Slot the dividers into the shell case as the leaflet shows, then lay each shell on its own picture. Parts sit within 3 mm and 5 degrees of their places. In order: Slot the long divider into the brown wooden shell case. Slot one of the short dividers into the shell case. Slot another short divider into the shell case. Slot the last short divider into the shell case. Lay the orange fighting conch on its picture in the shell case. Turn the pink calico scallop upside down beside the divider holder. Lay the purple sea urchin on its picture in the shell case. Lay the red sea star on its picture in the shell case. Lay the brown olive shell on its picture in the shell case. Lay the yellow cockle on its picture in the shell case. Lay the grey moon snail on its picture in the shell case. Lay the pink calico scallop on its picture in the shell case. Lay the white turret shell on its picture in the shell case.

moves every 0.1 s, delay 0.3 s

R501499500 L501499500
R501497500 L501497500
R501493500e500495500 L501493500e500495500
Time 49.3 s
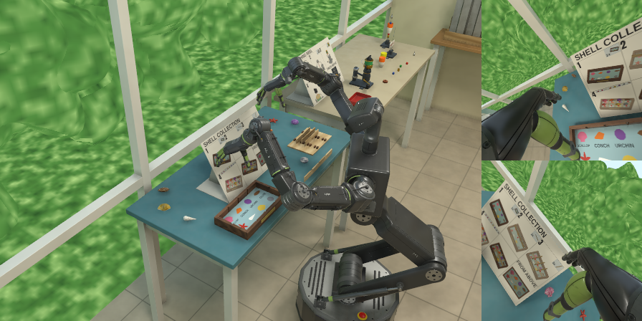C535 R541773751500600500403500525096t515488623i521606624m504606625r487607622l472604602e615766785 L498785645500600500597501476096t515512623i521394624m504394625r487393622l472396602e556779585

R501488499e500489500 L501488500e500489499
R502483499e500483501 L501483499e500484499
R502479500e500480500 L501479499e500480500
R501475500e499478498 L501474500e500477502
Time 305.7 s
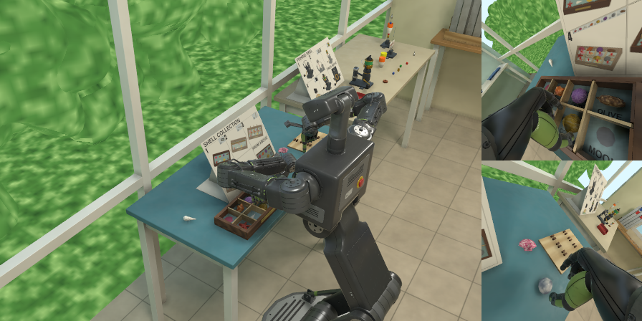C535 R584830743500600500519500598033t515514625i515579626m506544574r490540566l478539560e651756716 L527837650500600501597500524033t515486624i515421625m506456568r490459560l479460554e493774612

L454468472499504500500m500500502r500500502l501500502e477451453
L455468471500504500500r500500501e482456447
L456467470500506500500m500500501r500500501e485465440
L458468468499508500500e487477434
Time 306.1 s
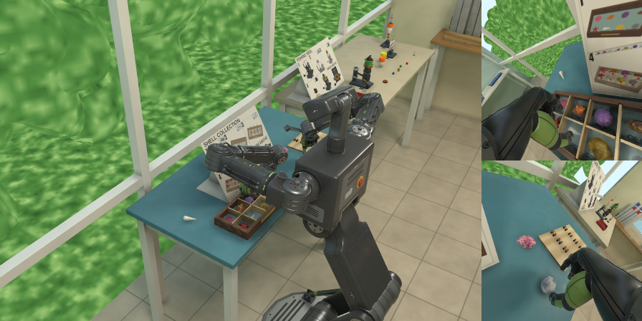C535 R584834743500600501523499597033t515514625i515579626m506544574r490540566l478539560e649757717 L512821641500600501598500520030t515484624i515422625m506456573r490460565l478461558e483748601

L459467466499509500500e491484428
L460467465500511500500e498489424
L461467465500512500500
L462467464500513500500
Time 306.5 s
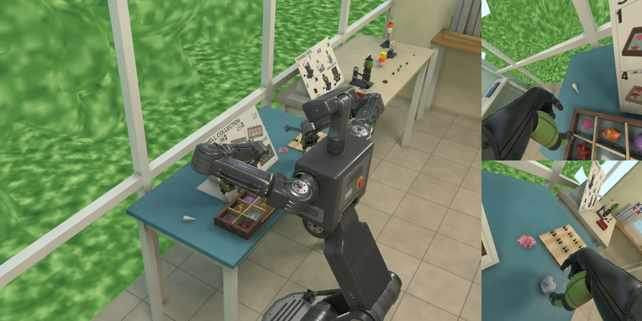C535 R584834743500600501523499597033t515514625i515579626m506544574r490540566l478539560e650757717 L493807629500600500599500511030t515484624i515422625m506456574r490460566l479461559e476733574

L464467463500514500500
L464467462500515501500
L464467461500516501500
L466467461500517500500
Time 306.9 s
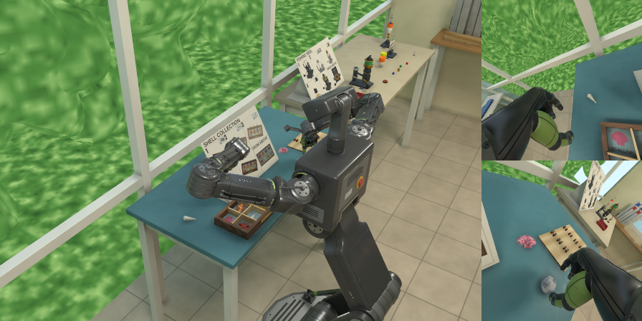C535 R584834743500600501523499597033t515514625i515579626m506544574r490540566l478539560e650757717 L475792614501600501600499493030t515484624i515422625m506456574r490460566l479461560e477731539

L469468463499517500500
L475474470499514501500
L482481478500511501500
L489488486500507501500
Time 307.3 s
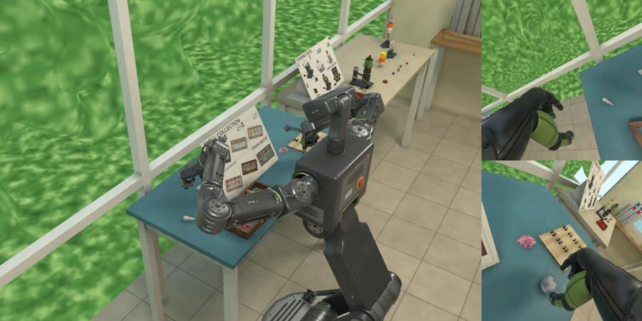C535 R584834743500600501523499597033t515514625i515579626m506544574r490540566l478539560e649757717 L459778597501600501595499469030t515484624i515422625m506456574r490460566l479461560e486741512

L495493492500504500500
L499496497
hold
hold
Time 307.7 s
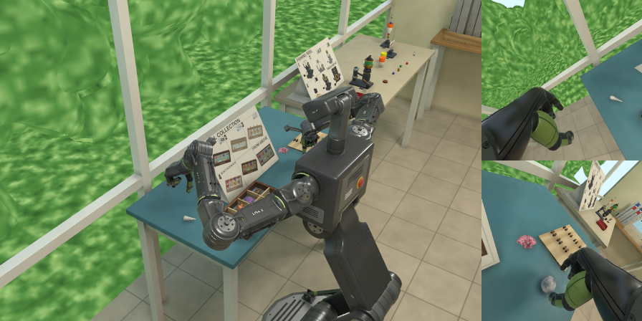C535 R584834743500600501523499597033t515514625i515579626m506544574r490540566l478539560e649757717 L450769586500600501589500454030t515484624i515422625m506456574r490460566l479461560e491747505

hold
hold
L501499499
R501499500
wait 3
R501509499
R501520500
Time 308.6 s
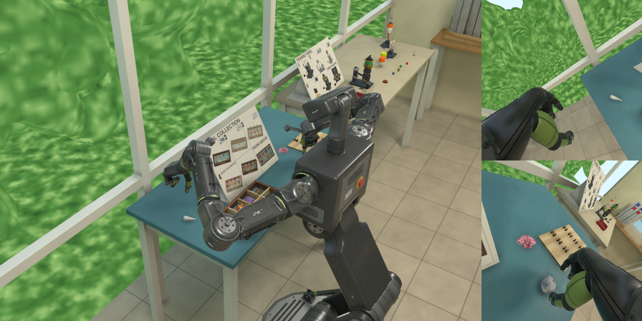C535 R584834743500600501523499597033t515514625i515579626m506544574r490540566l478539560e649757717 L450769586500600500588500452030t515484624i515422625m506456574r490460566l479461560e491747505

R501526500
R501526500
R502519499
R501510499
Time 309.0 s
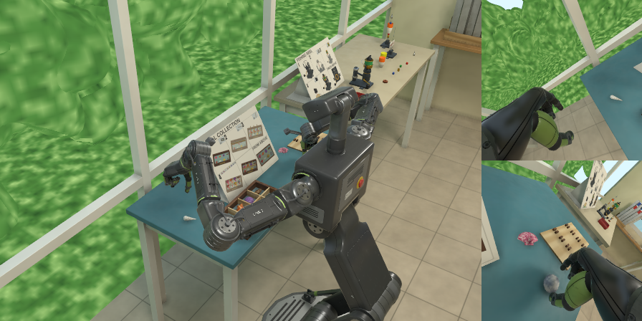C535 R585840743500600501523499597033t515514625i515579626m506544574r490540566l478539560e648758717 L450769586500600500588500452030t515484624i515422625m506456574r490460566l479461560e491747505

R501503499e502505499
Re503504499
hold
R501501500499500500500i499500499
